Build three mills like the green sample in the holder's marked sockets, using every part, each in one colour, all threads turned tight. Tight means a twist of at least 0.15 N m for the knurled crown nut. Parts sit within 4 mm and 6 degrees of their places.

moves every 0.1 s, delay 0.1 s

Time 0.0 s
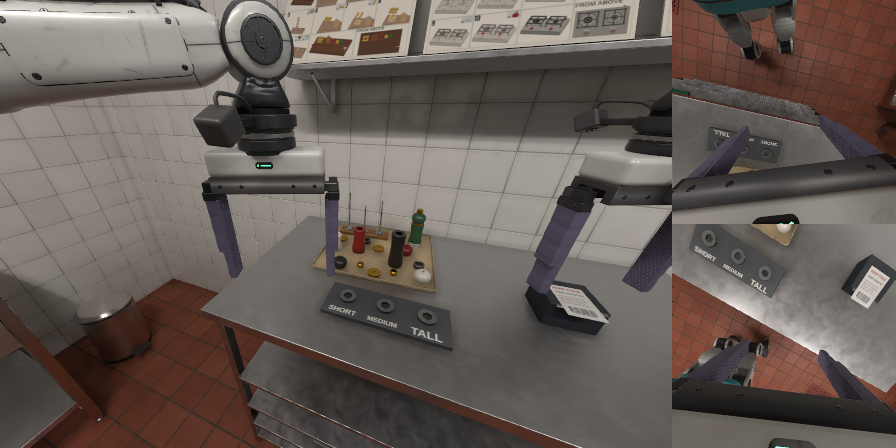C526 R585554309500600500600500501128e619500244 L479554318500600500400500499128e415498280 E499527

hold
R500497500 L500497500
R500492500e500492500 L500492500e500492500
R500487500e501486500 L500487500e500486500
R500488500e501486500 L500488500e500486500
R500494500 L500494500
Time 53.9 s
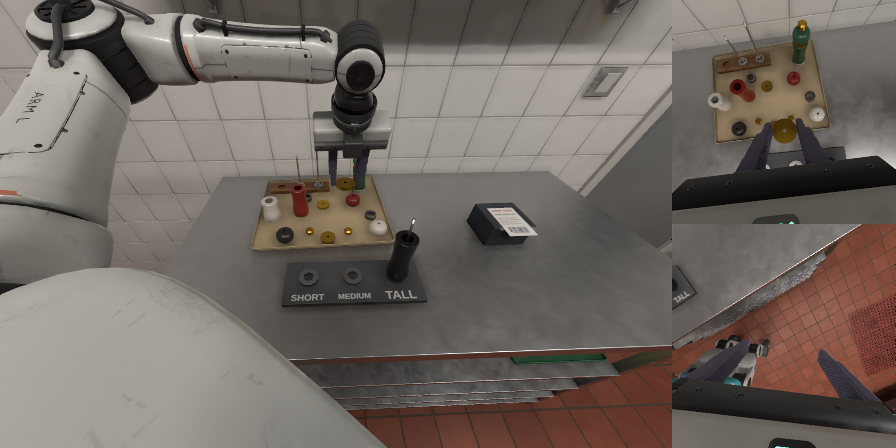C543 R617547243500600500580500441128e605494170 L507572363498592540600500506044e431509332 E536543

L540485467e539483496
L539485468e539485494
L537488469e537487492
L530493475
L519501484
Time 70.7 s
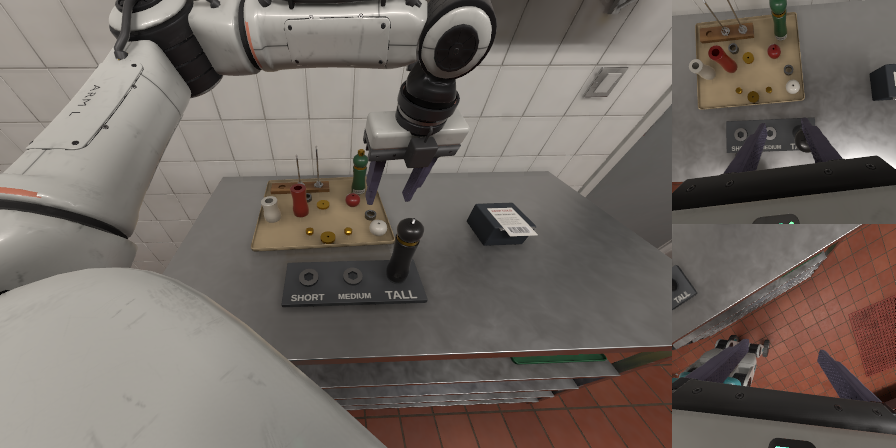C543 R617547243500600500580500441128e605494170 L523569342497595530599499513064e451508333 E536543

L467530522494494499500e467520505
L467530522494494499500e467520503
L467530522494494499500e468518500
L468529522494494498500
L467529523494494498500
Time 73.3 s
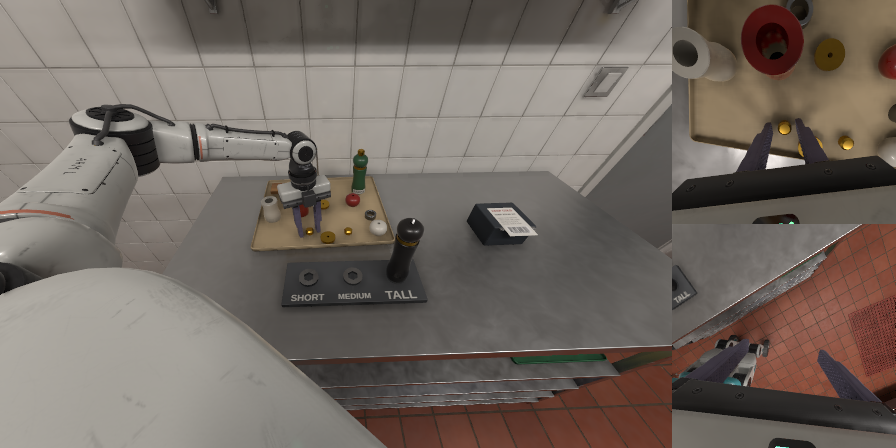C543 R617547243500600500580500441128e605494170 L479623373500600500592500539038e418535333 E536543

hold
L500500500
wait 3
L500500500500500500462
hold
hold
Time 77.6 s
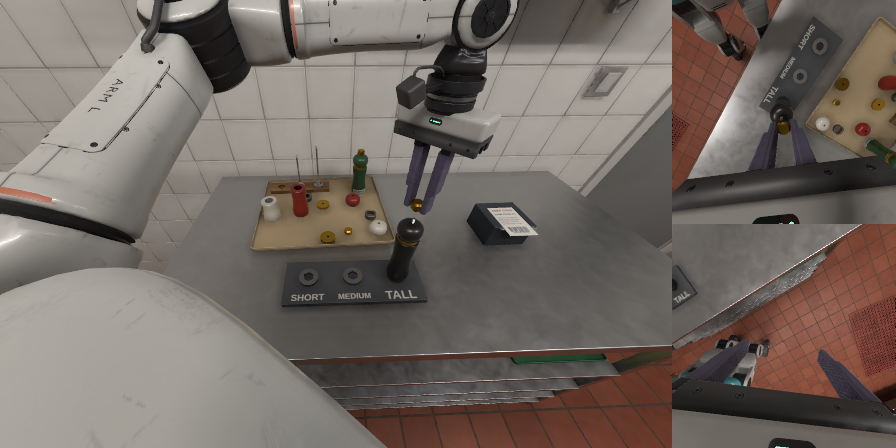C543 R617547243500600500580500441128e605494170 L537568334500600500432500573023e462505330 E536543

L498505495500500501500
L498507497
L499506498
L500505499
L500505500
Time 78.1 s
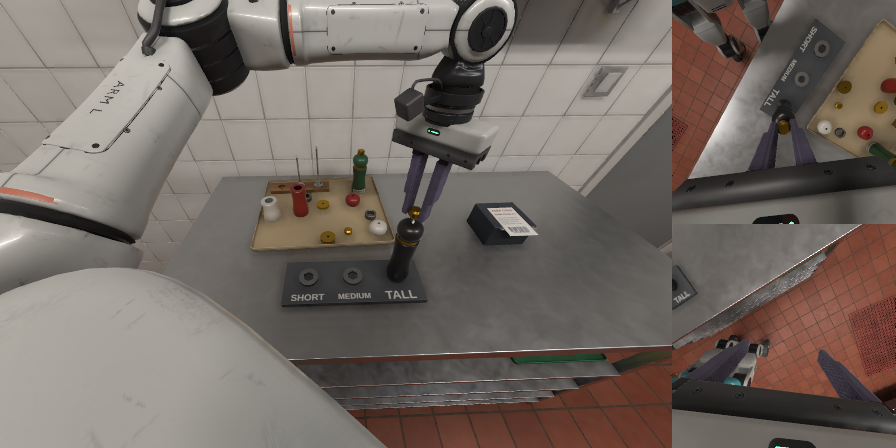C543 R617547243500600500580500441128e605494170 L537571332500600500432500573023e462505330 E536543

L500506500
L500507500
L500509500500500500500
L499510501
L499510501
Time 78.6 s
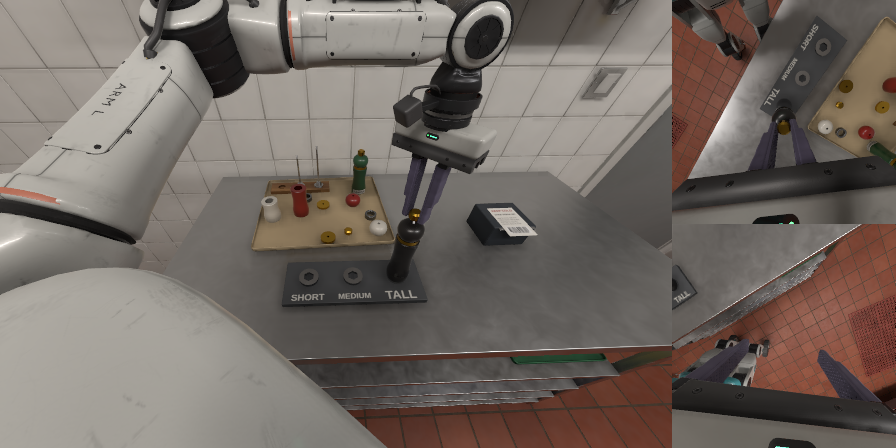C543 R617547243500600500580500441128e605494170 L537572332501600501432500573023e462506331 E536543

hold
hold
hold
L499503500
L499497500
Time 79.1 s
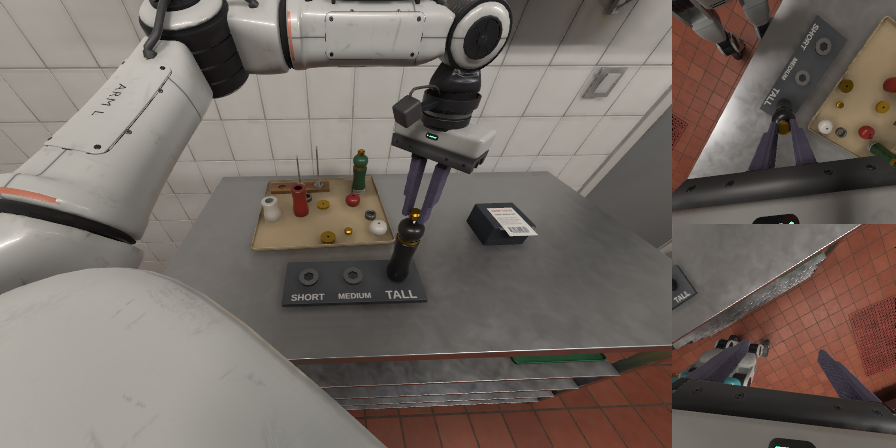C543 R617547243500600500580500441128e605494170 L537572332501600500432500573023e461506331 E536543

L503490501
L506485501
L507489501
L508496502e508495496
L505500502
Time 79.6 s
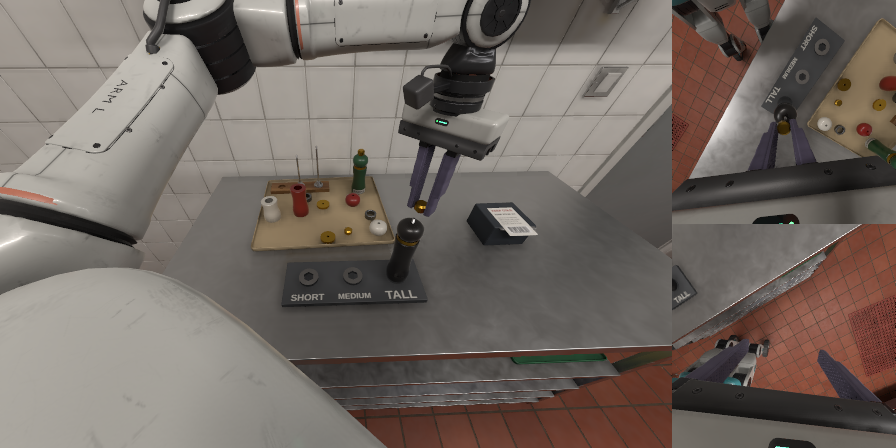C543 R617547243500600500580500441128e605494170 L539567332500600500432500573023e464505330 E536543

hold
hold
hold
hold
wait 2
L500500500498500502500
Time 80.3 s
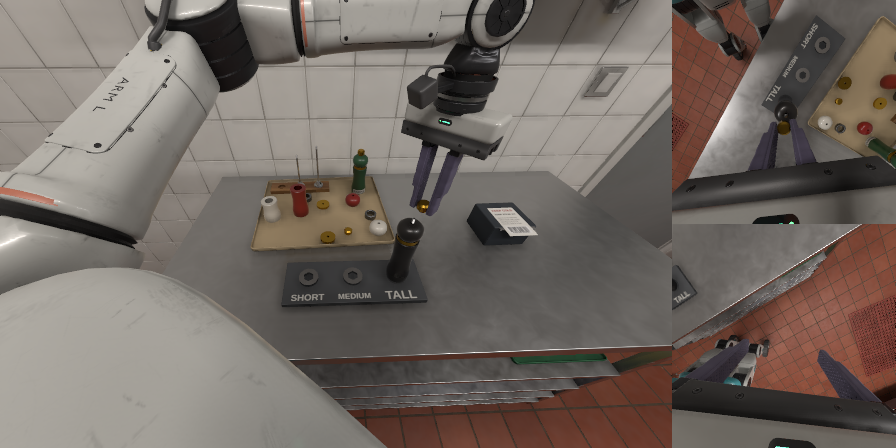C543 R617547243500600500580500441128e605494170 L540567333500600500432500573023e465504329 E536543

L501500499496500504500
L501500499496500505500
L500500499497500504500
L500500500498500502500
hold
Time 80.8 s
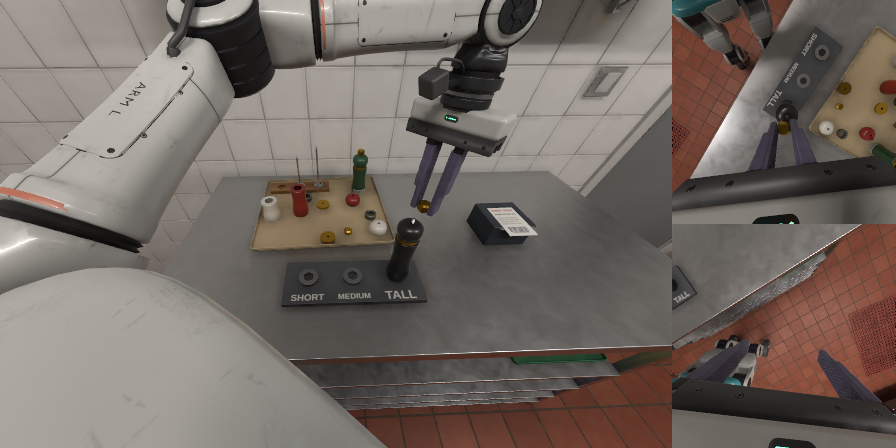C543 R617547243500600500580500441128e605494170 L540567332493600494432500573023e470505328 E536543

L500500500
hold
hold
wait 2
L497501500
L494501500
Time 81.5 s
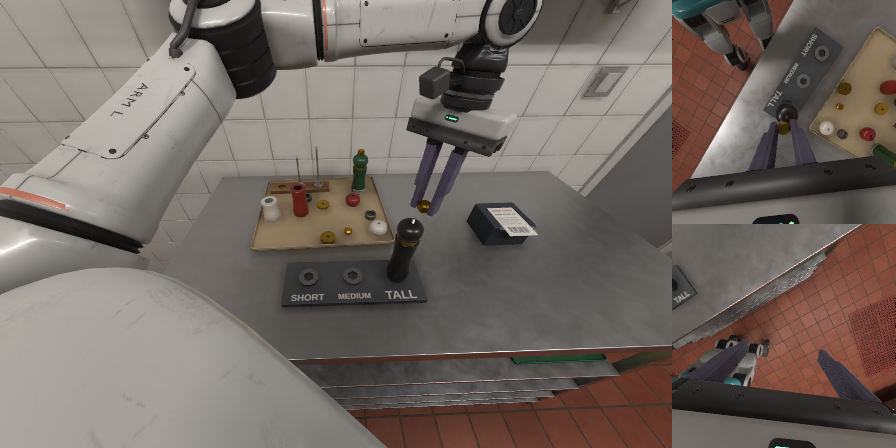C543 R617547243500600500580500441128e605494170 L540567332493600494432500573023e470506328 E536543

L493502499
L493504499
L495505499
L497506499
L498506499
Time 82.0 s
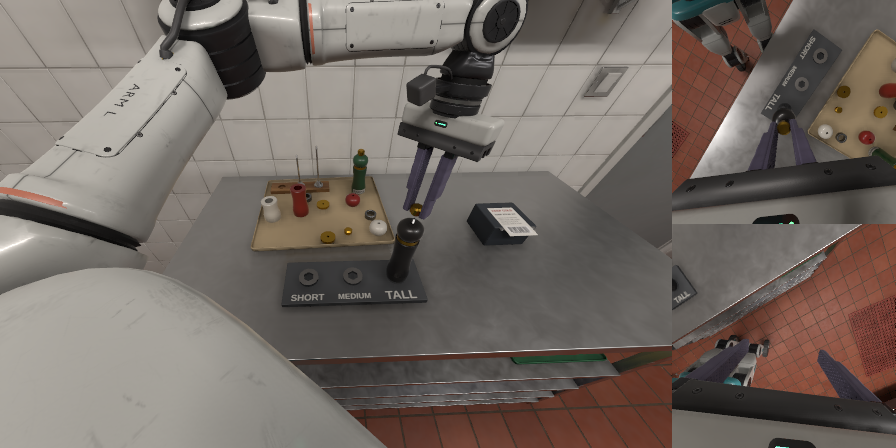C543 R617547243500600500580500441128e605494170 L537569332493600494432500573023e467506329 E536543

L499506500
L500506500
L500506500
L500506500
L500509501
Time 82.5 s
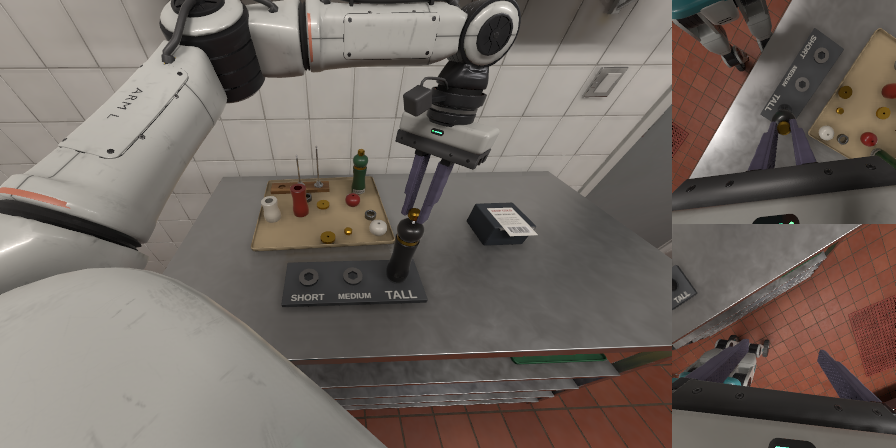C543 R617547243500600500580500441128e605494170 L537572332494600494432500573023e466507330 E536543

hold
hold
L499504500
L499498501
L502490502
L504485503
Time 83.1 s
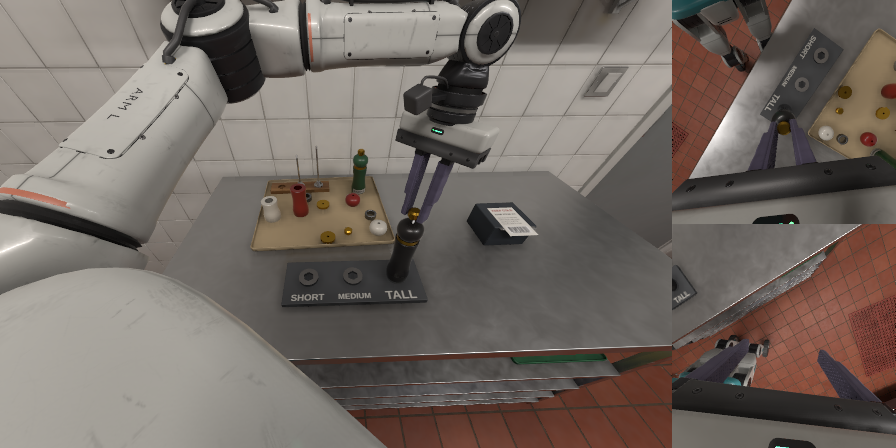C543 R617547243500600500580500441128e605494170 L536571332493600494432500573023e466507330 E536543

L506489504
L506496506
L504500505
Le502497498
hold
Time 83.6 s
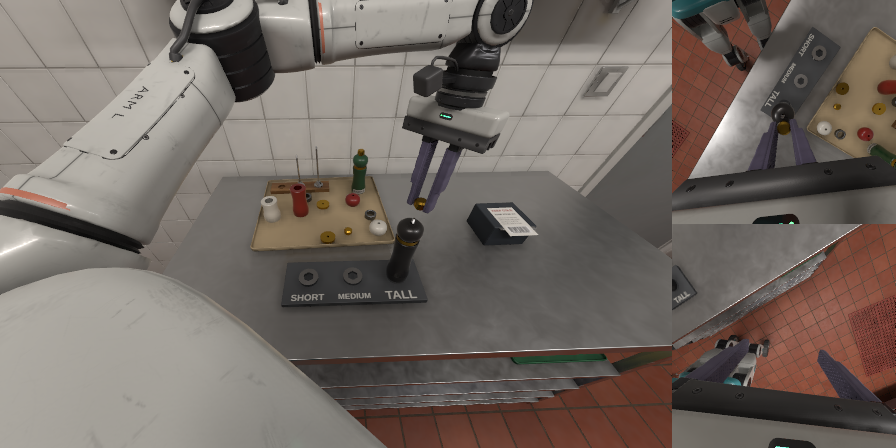C543 R617547243500600500580500441128e605494170 L539567335493600493432500573023e469507329 E536543

hold
hold
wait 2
L498501498
L496501496
L495502495
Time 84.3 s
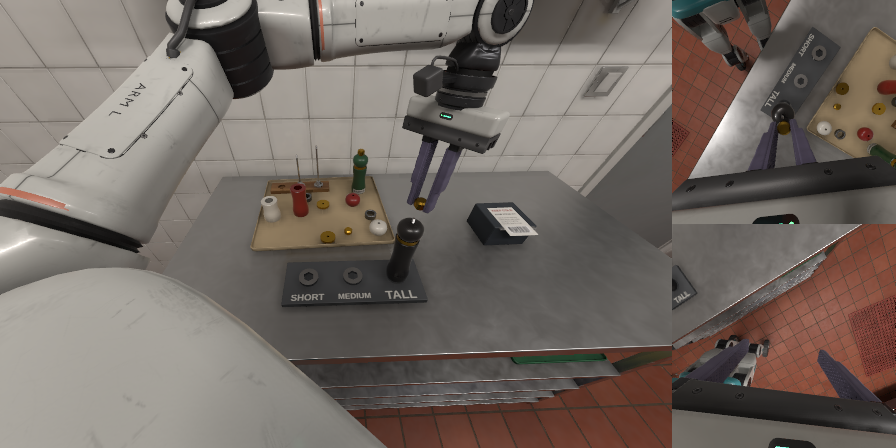C543 R617547243500600500580500441128e605493170 L539567334493600494432500573023e469506329 E536543

L496504495
L497505496
L497506498
L498506499
L500505499
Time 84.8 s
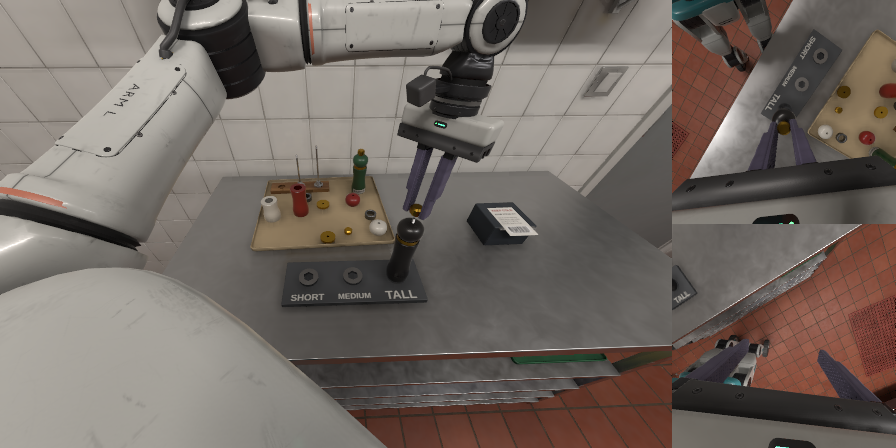C543 R617547243500600500580500441128e605494170 L537570332493600494432500573023e466506330 E536543

L500505500
L500506500
L500507500
L500506500
L500504500
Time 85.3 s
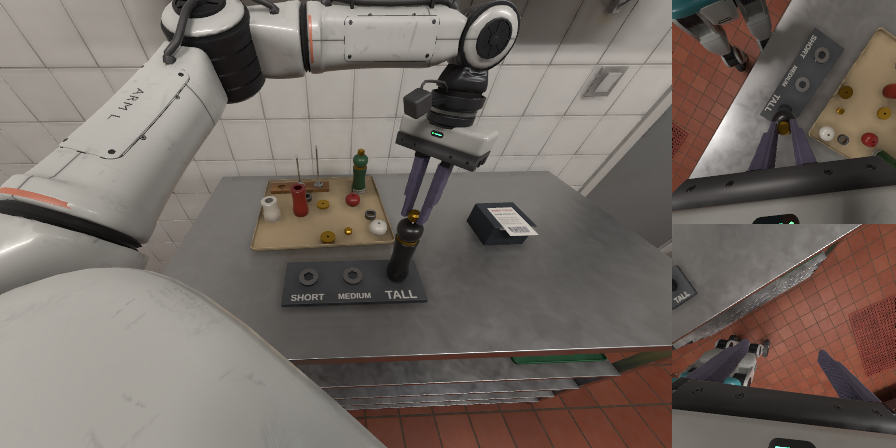C543 R617547243500600500580500441128e605494170 L536573332493600494432500573023e466508330 E536543

hold
hold
hold
L500502500499500500511
hold
hold
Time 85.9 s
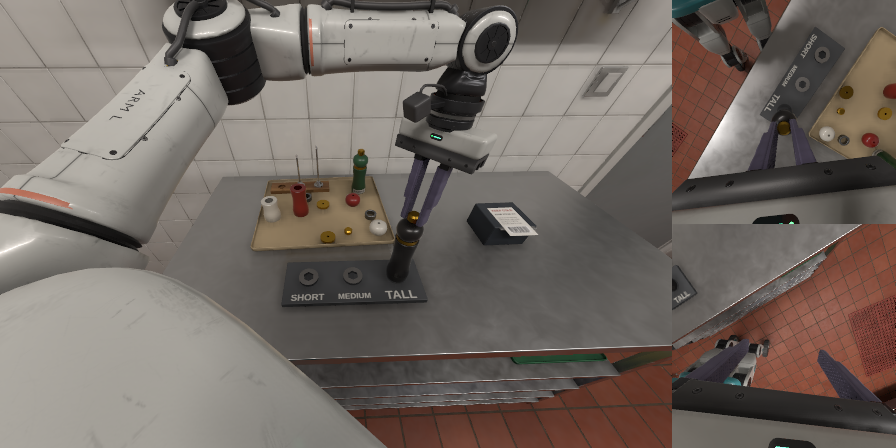C543 R617547243500600500580500441128e605494170 L536573332493600494432500573023e466508331 E536543

hold
L500500500500500500500
hold
L500499500501500499500
L501499501503500497500
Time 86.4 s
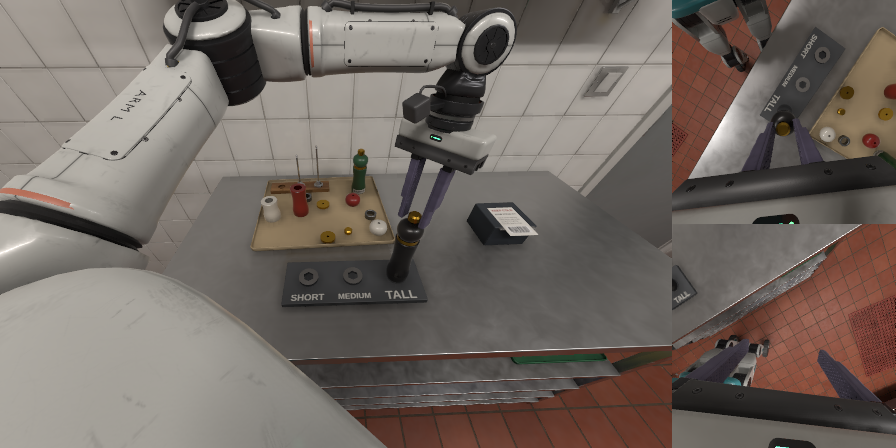C543 R617547243500600500580500441128e605494170 L536574332493600493432500573034e466508331 E536543

L501499501505500496500
L500499500504500496500
L500499500503500496500
L500499500
hold
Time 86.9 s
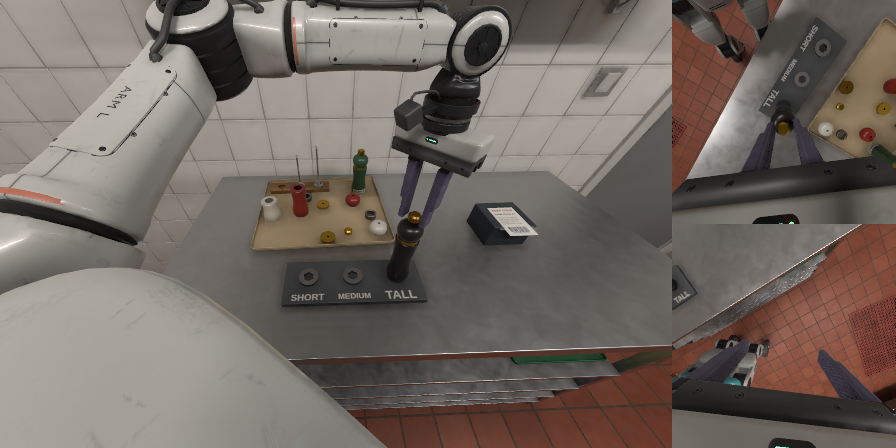C543 R617547243500600500580500441128e605494170 L537573332500600500432500573034e462507331 E536543

hold
hold
hold
L500501500500498500500
L500501500500486500500e501495498
L500500500500472500500
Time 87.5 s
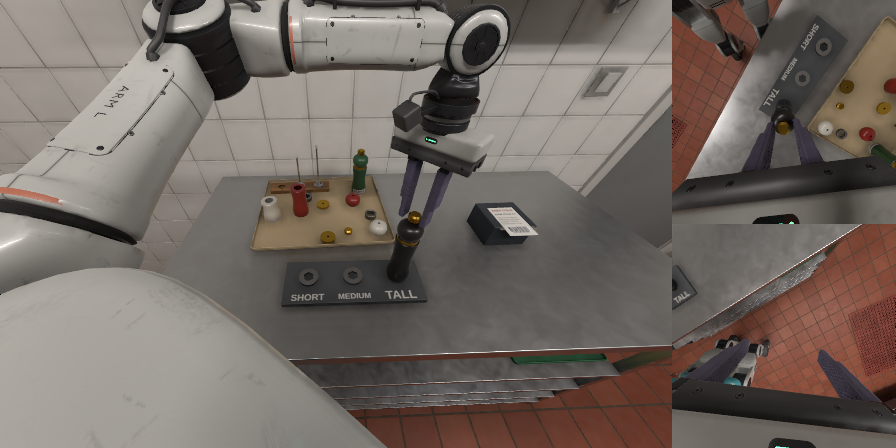C543 R617547243500600500580500441128e605493170 L537574332500600500429500570034e461506331 E536543

L500499500500461500500
L500500500500454500500e501491496
L500500500500451500500
L500500500500450500500
L500500500500450500500e501491495
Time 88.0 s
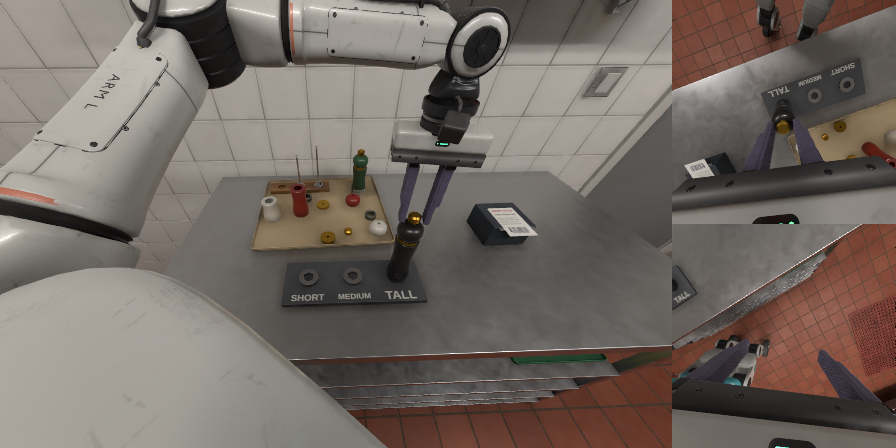C543 R617547243500600500580500441128e605494170 L537574332500600500400500507034e462503329 E536543

L500499500500451500500
L500499500500456500500
L500500500500464500500e501492495
L500500500500479499500
L500500500500493499500
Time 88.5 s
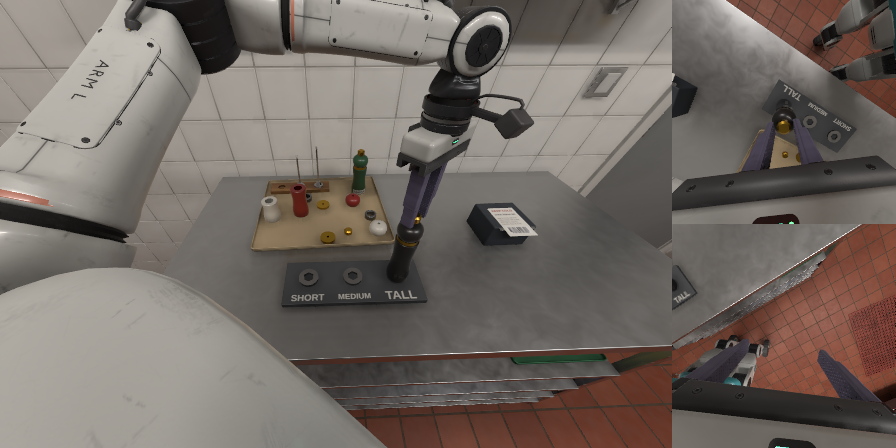C543 R617547243500600500580500441128e605494170 L537574332499600500429499429034e462498327 E536543

L500500500500499500500
hold
L500501500500500500486
hold
hold
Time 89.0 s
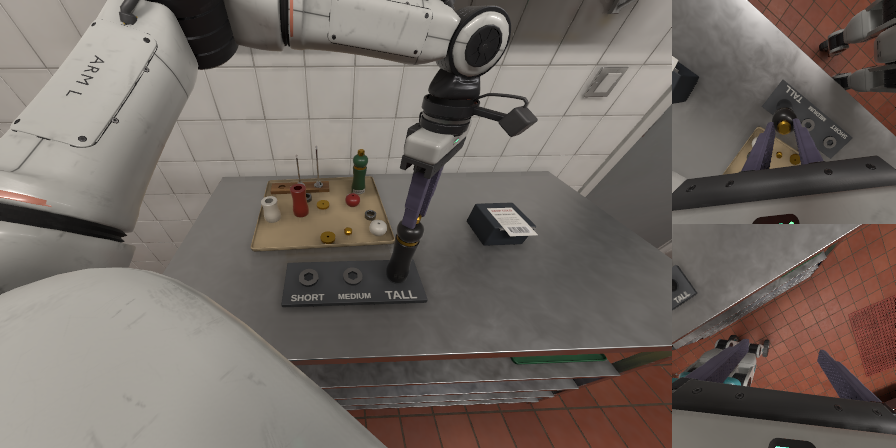C543 R617547243500600500580500441128e605494170 L537574332500600500434500425034e462498326 E536543

hold
hold
hold
L500500500500503500500
L500500500500515500495
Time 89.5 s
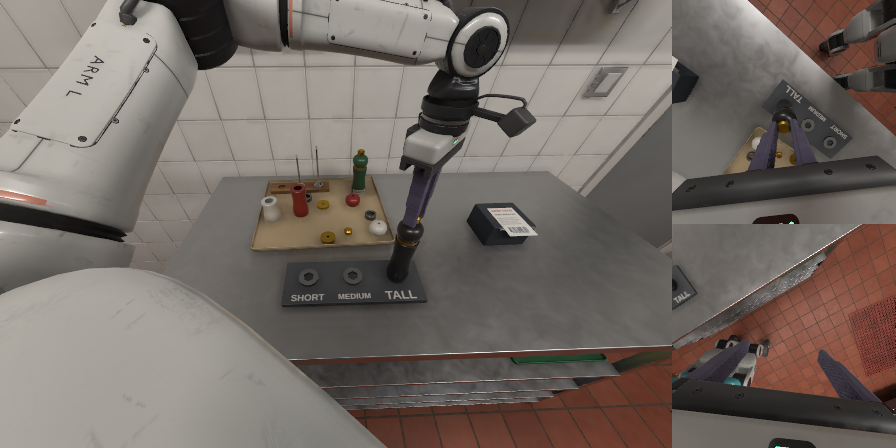C543 R617547243500600500580500441128e605494170 L537574332500600500434500425023e462498326 E536543

L500501500500528500500
L500501500500540500500e500507504
L500502500500548501500
L500502500500551501500
L500502500500551500500e500509505
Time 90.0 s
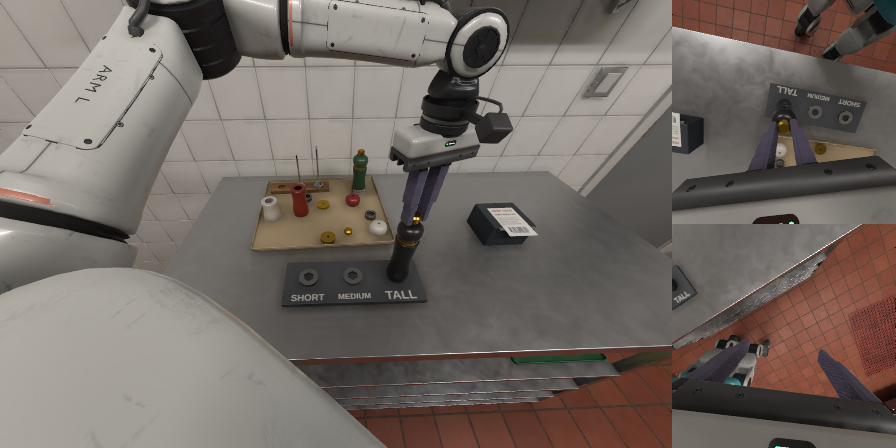C543 R617547243500600500580500441128e605494170 L537574332500600500404500474023e462501328 E536543

L499502500500552500500
L499502500500552501500
L500502500500552501500e501508503
L500502500500552501500
L499502500500551501500
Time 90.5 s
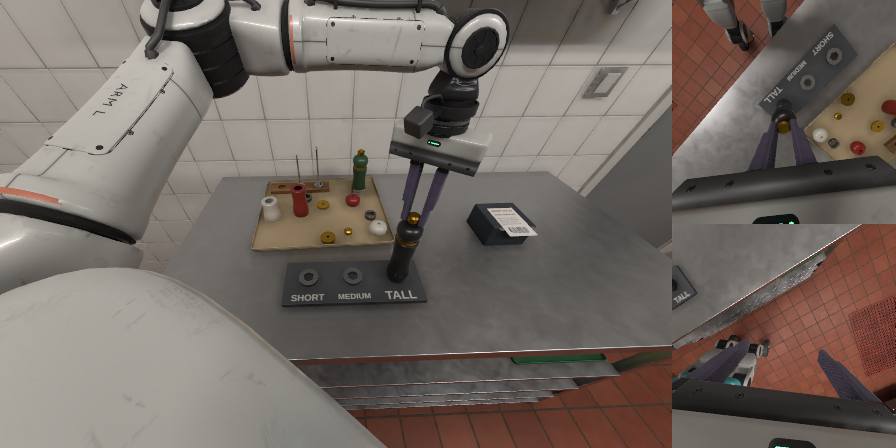C543 R617547243500600500580500441128e605494170 L537574332500600500425500566023e461506331 E536543

L499502500500551501500e500508503
L499502501500552500500
L500502500500552500500e500507503
L500502500500552501500
L500502500500552501500
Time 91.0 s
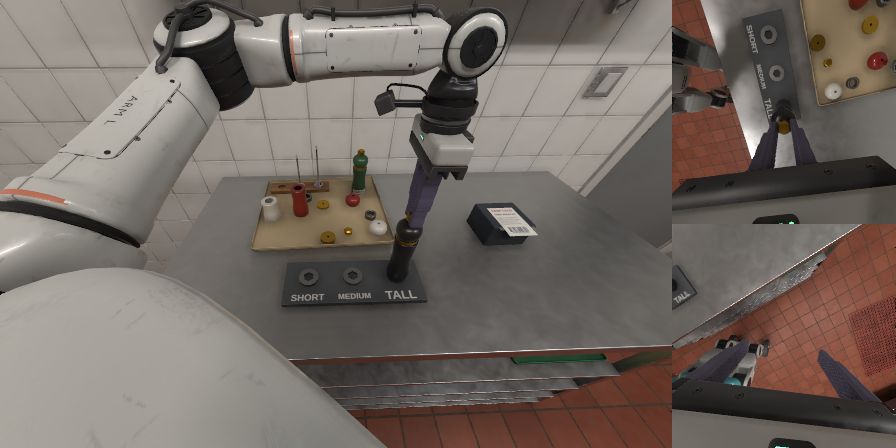C543 R617547243500600500580500441128e605494170 L537574332500600500513500599023e461511333 E536543

L499502501500552500500e500506502
L499502501500551500500
L500502500500551500500
L500502500500552500500e501507502
L500502500500552500500
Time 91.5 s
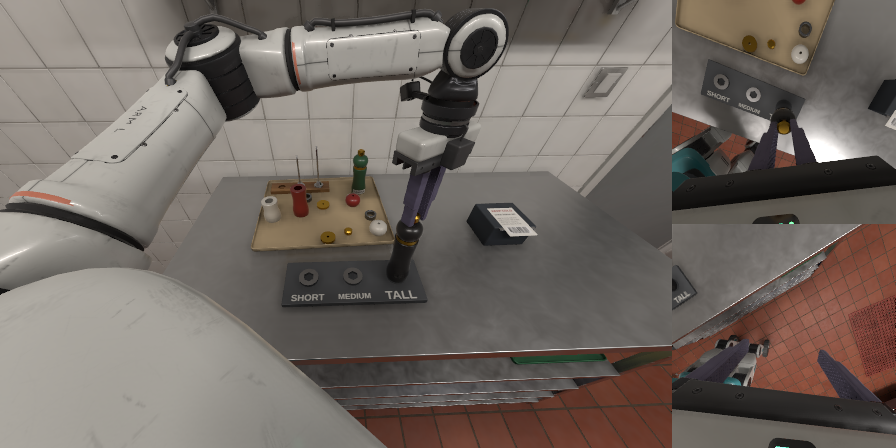C543 R617547243500600500580500441128e605494170 L537574332500600500590500544023e462515334 E536543

L500502500500552500500e501504501
L500502500500552500500
L500502500500552501500
L499502500500552501500e501505501
L499502500500550500500
